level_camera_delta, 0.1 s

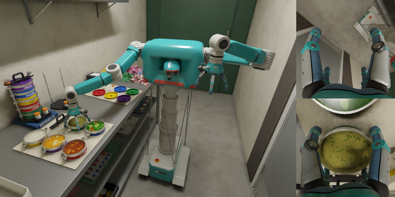R -455 662 895, 0 100 0, -90 0 -43, 126, tips 0 -72 123, 73 0 123, 0 73 123, -73 0 123. L 318 356 791, 0 100 0, -95 0 33, 126, tips 0 73 123, 73 0 123, 0 -73 123, -73 0 123. Base. Camera 696, 0 47 88, 100 0 0

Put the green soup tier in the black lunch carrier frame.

R500500500500500500489t500511500i490500500m500490500r511500500 L500500500 B500500500
